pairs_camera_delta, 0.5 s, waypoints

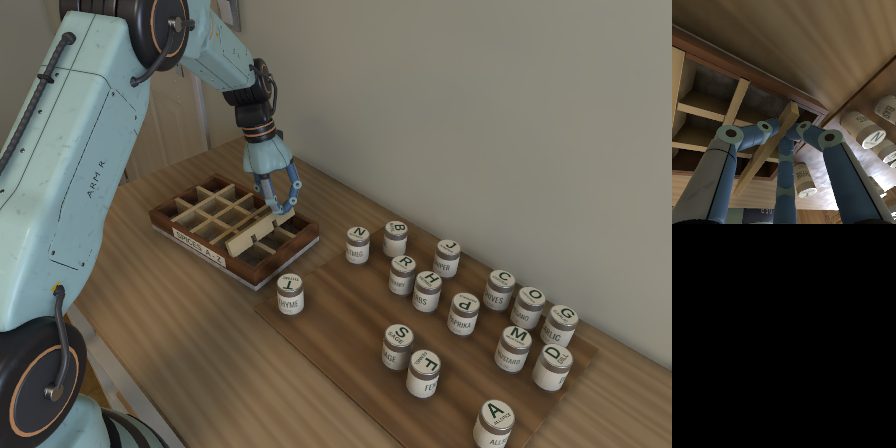R -109 -33 1006, 19 85 49, 77 18 -61, 4, tips 0 -13 146, 4 6 144, -6 6 144. Base. Camera 678, 1 -78 -62

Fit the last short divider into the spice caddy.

position x=-4 y=+2 z=+5 rotation rx=-1.5 ry=-2.7 rz=-0.5 grip=+19 thumb thumb_x=+0 thumb_y=+26 thumb_z=-17 index index_x=-25 index_y=-19 index_z=-24 middle middle_x=+25 middle_y=-17 middle_z=-22 | base forward=+0 left=+0 turn_left=+0.0
